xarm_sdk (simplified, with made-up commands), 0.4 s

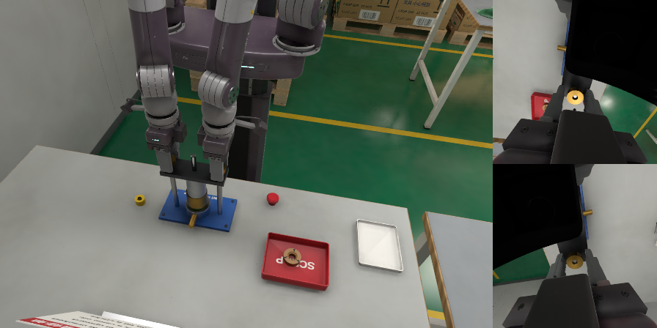R 397 -66 1015, -1 0 -100, 100 0 -1, 40. L 397 58 1014, 0 0 -100, -100 0 0, 40. Base. Camera 935 196 1596, -69 -10 -71, -18 98 5
right.set_servo_cartesian([397.3, -66.2, 1014.6, -179.6, 0.0, 89.9])
right.set_gripper_position(361)
left.set_servo_cartesian([397.2, 58.0, 1014.1, 179.8, -0.1, -89.9])
left.set_gripper_position(358)
base.move(0.0, 0.0, 0.0)

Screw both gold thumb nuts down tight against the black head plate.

right.set_servo_cartesian([400.3, -62.5, 1012.9, -179.6, 0.1, 90.1])
left.set_servo_cartesian([399.8, 62.4, 1013.9, 179.7, -0.1, -89.8])
base.move(-0.1, 0.0, 0.0)
